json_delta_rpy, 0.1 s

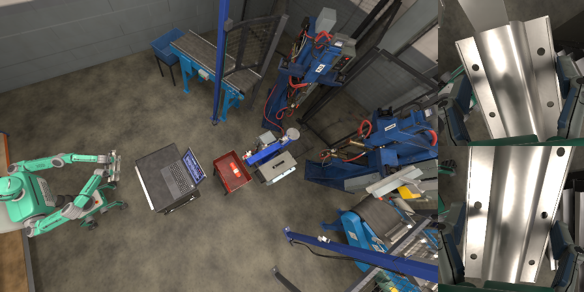R 609 -107 963, 12 22 -97, 87 -49 0, 97. L 667 10 961, 11 22 -97, 87 -49 -1, 97. Base. Camera 1164 -983 2653, 28 27 -92, 80 -59 7

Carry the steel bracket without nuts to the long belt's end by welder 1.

{"right": {"grip": 0.75}, "left": {"grip": 0.75}, "base": {"forward": -18.7, "left": -27.4, "turn_left": -0.1}}
